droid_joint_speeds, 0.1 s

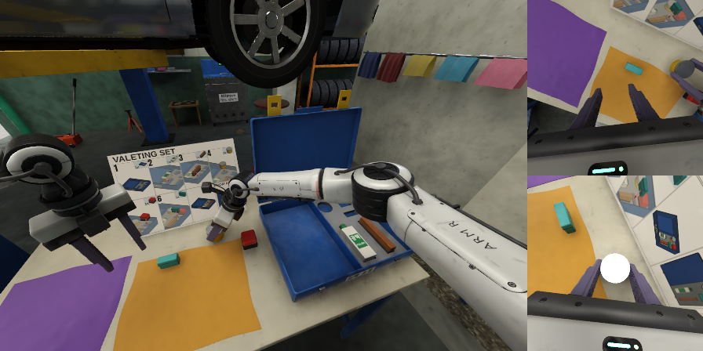R joints 83 4 -106 62 -81 45 -16, 562 108 36, 16 44 -88, 95 -33 0, 57. L joints 114 59 -114 113 -80 82 -88, 418 279 168, 0 0 -100, 66 -75 0, 56. Torso joints 374. Base. Camera 157 -12 558, 80 -11 -59, -13 -99 0

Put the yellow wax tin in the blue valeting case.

[0.33, 0.17, 0.13, 0.28, 0.10, 0.25, 0.11, 0.63, 0.00, -0.01, 0.00, -0.01, 0.00, 0.00, 0.00, 0.56, 0.000, 0.000, 0.000, 0.00]
